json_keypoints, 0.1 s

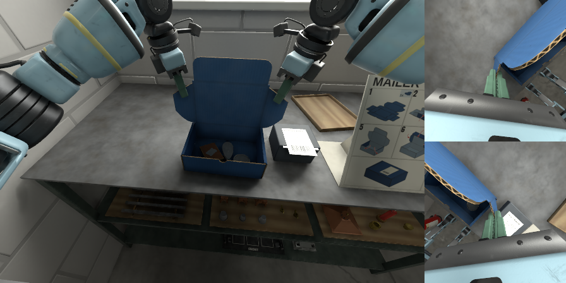R 626 -134 198, 13 18 -98, 83 -56 0, 2. L 638 137 194, 11 -18 -98, -88 -48 -1, 2. Base. Head 6 44. Camera 204 8 427, 71 7 -70, 10 -100 0
{"right": {"points": [610.5, -156.0, 314.9, 616.9, -128.3, 197.9, 635.0, -140.6, 198.0]}, "left": {"points": [625.6, 158.3, 311.2, 628.8, 132.0, 193.7, 648.0, 142.4, 193.9]}, "base": [0.0, 0.0, 0.000], "head": [0.100, 0.775]}

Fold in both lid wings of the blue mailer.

{"right": {"points": [592.6, -140.6, 314.8, 609.9, -117.2, 197.9, 620.8, -134.3, 197.9]}, "left": {"points": [605.0, 142.3, 310.7, 621.1, 119.7, 193.5, 633.5, 135.4, 193.9]}}
